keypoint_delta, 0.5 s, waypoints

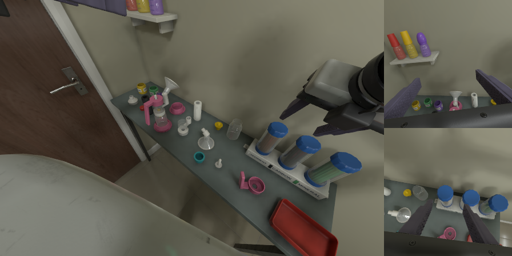R 273 228 221, 23 85 47, 79 11 -60, 71. L -191 22 343, 43 29 85, 88 6 -46, 128. Base. Camera 505, 0 75 66, 100 0 0

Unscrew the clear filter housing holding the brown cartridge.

R486510554574520461488510398 L500500500500499500501499500 B500500500
